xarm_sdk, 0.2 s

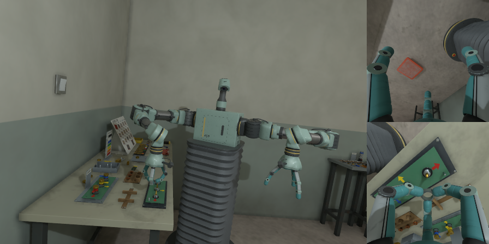R 521 -141 79, 0 -1 -100, 80 -60 0, 21, tips 0 -19 131, 16 9 131, -16 9 132. L 301 423 150, 0 0 -100, 7 -100 0, 142, tips 0 82 147, 71 -41 147, -71 -41 147. Base. Camera 1314 357 488, -90 -43 -11, -44 89 11
right.set_servo_cartesian([521.3, -140.6, 79.4, 179.9, 0.4, 53.2])
right.set_gripper_position(125)
right.move_thumb(0.0, -18.6, 131.5)
right.move_index(16.1, 9.0, 131.5)
right.move_middle(-16.2, 8.7, 131.6)
left.set_servo_cartesian([301.4, 423.0, 150.2, 179.8, -0.1, 4.2])
left.set_gripper_position(850)
left.move_thumb(0.0, 82.0, 146.6)
left.move_index(71.1, -41.1, 146.5)
left.move_middle(-71.1, -41.0, 146.5)
base.move(0.0, 0.0, 0.0)

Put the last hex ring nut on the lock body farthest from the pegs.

right.set_servo_cartesian([521.9, -116.1, 62.0, 179.9, 0.4, 54.7])
right.set_gripper_position(35)
right.move_thumb(0.0, -15.2, 129.6)
right.move_index(11.0, 6.1, 128.5)
right.move_middle(-10.0, 5.5, 128.5)
left.set_servo_cartesian([301.4, 422.8, 150.2, 179.8, -0.1, 4.2])
